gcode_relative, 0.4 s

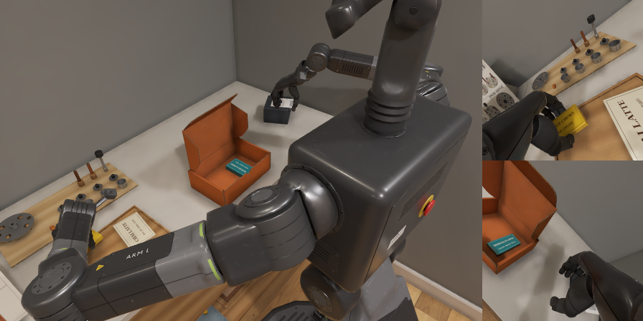R 504 -344 1017, -1 -2 -100, 94 35 -2, 47, tips 15 16 124, 21 77 126, 4 78 126, -12 79 122, -27 81 109. L 556 436 877, 0 0 -100, -97 -26 -1, 43, tips 16 -19 124, 21 -77 126, 4 -77 126, -13 -77 122, -28 -72 109. Base. Camera -191 443 1639, 59 -48 -64, -66 -75 -5

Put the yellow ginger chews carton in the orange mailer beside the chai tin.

T1 G91 G1 X-0.6 Y0.3 Z0.4 A0.0 B0.0 C0.0 S47.2
T2 G91 G1 X-20.1 Y-47.7 Z54.5 A0.0 B-0.2 C-0.4 S28.0
